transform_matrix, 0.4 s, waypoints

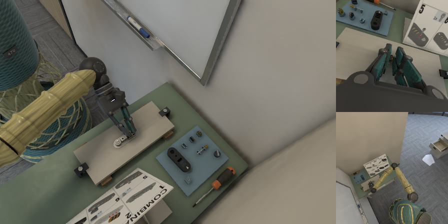R 742 -15 862, 74 -27 -62, -35 -94 0, 14. Base. Camera 971 -269 1595, -17 46 -87, 87 49 10
matrix: 0.581 -0.349 0.735 0.742 -0.216 -0.937 -0.274 -0.015 0.785 0.000 -0.620 0.862; gripper: 0.014
base: 0.000 0.000 0.000

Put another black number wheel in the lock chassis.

matrix: 0.581 -0.349 0.735 0.743 -0.216 -0.937 -0.274 -0.013 0.785 0.000 -0.620 0.874
